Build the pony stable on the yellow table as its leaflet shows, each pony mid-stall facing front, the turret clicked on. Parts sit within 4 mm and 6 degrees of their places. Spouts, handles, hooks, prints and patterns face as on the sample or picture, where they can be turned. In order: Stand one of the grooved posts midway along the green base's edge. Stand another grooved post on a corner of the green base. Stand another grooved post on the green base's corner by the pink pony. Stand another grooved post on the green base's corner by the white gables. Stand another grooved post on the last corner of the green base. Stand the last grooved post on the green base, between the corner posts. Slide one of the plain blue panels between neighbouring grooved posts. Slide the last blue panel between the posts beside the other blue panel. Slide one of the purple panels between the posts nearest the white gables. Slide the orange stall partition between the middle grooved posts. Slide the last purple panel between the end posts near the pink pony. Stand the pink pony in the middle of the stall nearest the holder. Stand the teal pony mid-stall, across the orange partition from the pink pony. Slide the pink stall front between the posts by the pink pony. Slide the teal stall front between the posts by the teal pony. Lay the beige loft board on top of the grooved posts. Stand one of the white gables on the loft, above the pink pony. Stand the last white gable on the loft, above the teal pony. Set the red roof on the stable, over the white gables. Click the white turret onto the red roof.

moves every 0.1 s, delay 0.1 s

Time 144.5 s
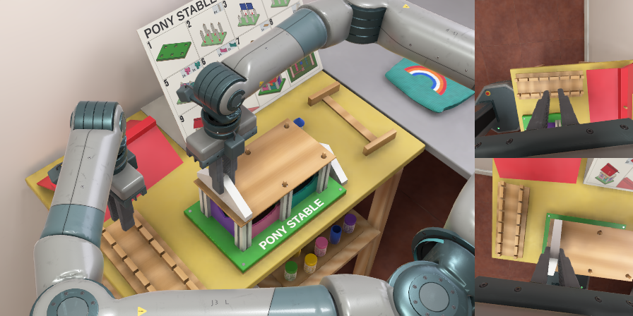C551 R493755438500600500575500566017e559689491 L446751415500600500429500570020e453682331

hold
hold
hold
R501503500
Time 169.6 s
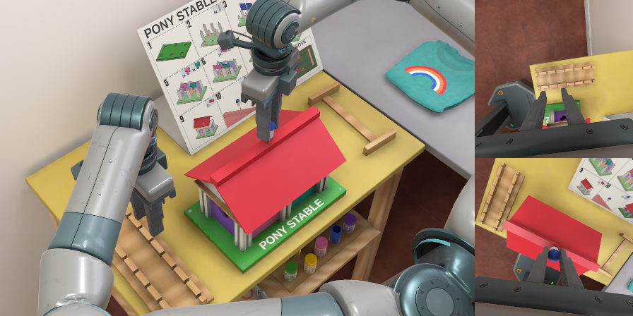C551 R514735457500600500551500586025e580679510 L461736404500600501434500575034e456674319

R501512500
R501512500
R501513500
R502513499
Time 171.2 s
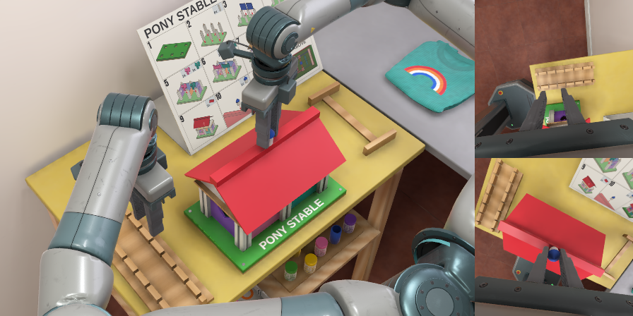C551 R514741457500600500551500586025e580682511 L461736404500600500434500575034e456674319

hold
hold
hold
R502498500500500500530
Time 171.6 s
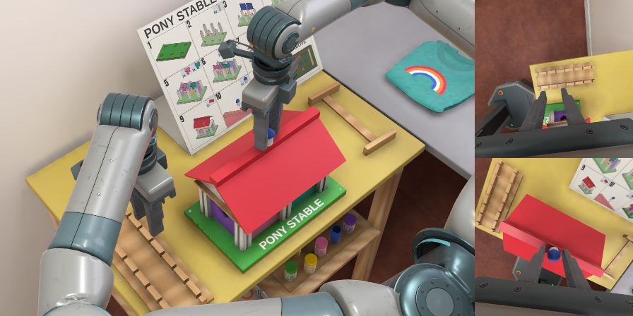C551 R514741457499600500551500586040e580682511 L461735404500600501434500575034e456674319

R502489500
R502477500
R503458500
R507444503
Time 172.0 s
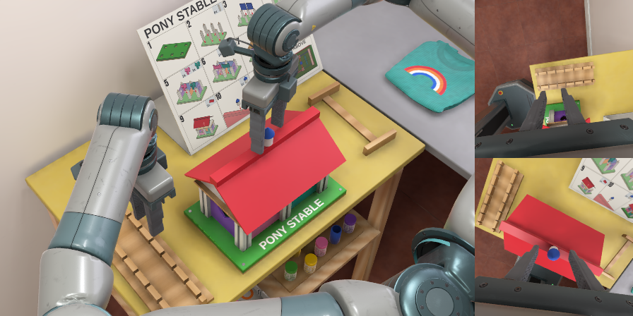C551 R514739457499600500551500586070e580681511 L461736404500600500434500575034e456674319

R520441513e520456505
R535448524e538454515
R550462534e552467525
R557476539e558482529
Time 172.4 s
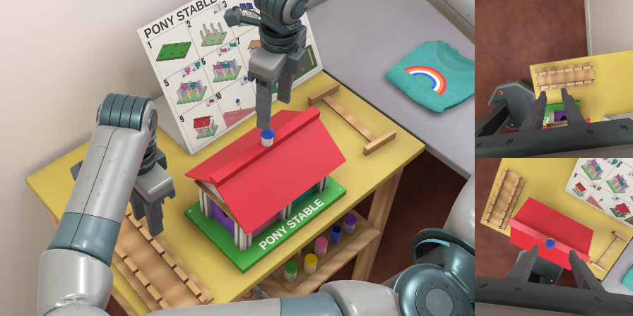C551 R518722460499600500550500586070e585669512 L461736404500600501434500575034e456674319

R552487535
R541493527
R526496516
R514498508
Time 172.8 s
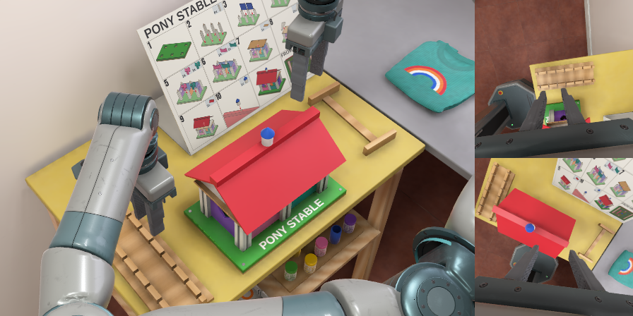C551 R533716470498600500551501586070e602665520 L461735404500600500434500575034e456674319

hold
hold
hold
hold
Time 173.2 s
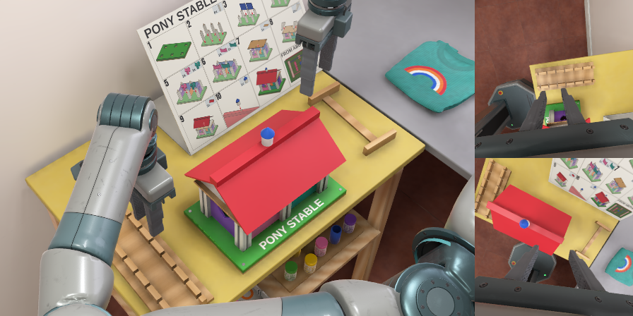C551 R537716473499600500551500586070e605665522 L461736404500600501434500575034e456674319

hold
hold
hold
hold
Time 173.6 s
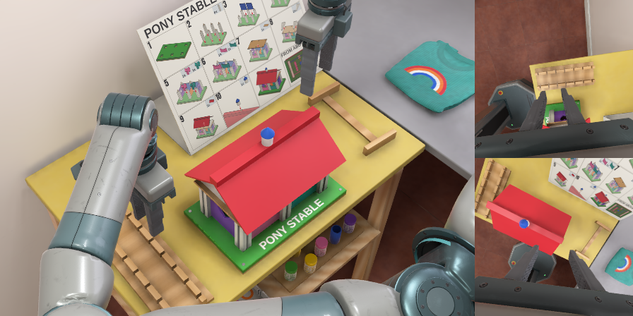C551 R537716473499600500551500586070e605665522 L461736404500600500434500575034e456674319

hold
hold
hold
hold
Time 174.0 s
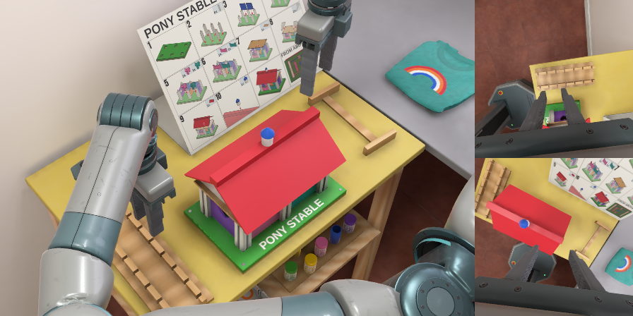C551 R537716473499600500551500586070e605665522 L461736404500600500434500575034e456674319

done
